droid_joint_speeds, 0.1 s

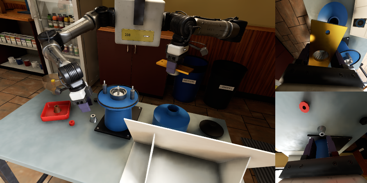R joints 71 38 -80 81 87 -77 -54, 593 -200 89, -2 25 -97, -100 -9 0, 33. L joints 95 41 -87 105 95 -95 -61, 510 179 275, 0 0 -100, 82 -58 0, 58. Torso joints 251. Camera 1156 25 552, -84 0 -54, -4 100 6

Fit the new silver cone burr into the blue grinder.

[-0.03, 0.02, 0.01, 0.03, 0.00, 0.03, 0.08, 0.65, 0.00, 0.00, 0.00, 0.00, 0.00, 0.00, 0.00, 0.50, 0.000]
